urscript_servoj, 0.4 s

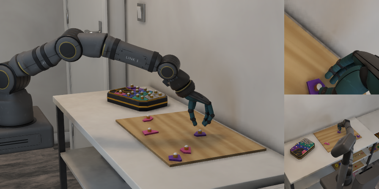R joints 44 57 17 53 2 37 -28, 604 -325 51, 0 0 -100, 98 -21 0, 17, tips 12 24 104, 17 54 105, 3 54 105. Torso joints 466. Base. Camera -118 -1612 513, 36 90 -24, 93 -38 -1
servoj([0.7622, 0.9867, 0.2912, 0.9292, 0.0422, 0.6520, -0.4838])
rq_move(201)
set_thumb([0.012, 0.024, 0.104])
set_index([0.017, 0.054, 0.105])
set_middle([0.003, 0.054, 0.105])
set_torso([0.466])
set_base([0.000, 0.000, 0.0000])

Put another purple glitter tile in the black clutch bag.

servoj([0.7602, 0.9911, 0.2908, 0.9438, 0.0420, 0.6330, -0.4839])
rq_move(203)
